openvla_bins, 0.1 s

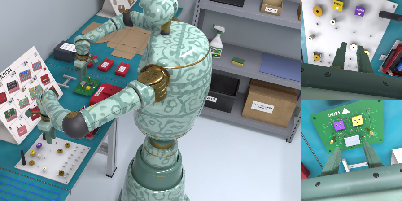R -377 -133 2013, -11 78 61, -30 56 -77, 48. L -434 165 1585, -9 79 61, 30 -56 77, 24. Base. Camera 1226, 10 -79 -61

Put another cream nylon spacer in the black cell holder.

128 128 128 128 128 128 111 118 136 123 128 128 128 55 128 128 128
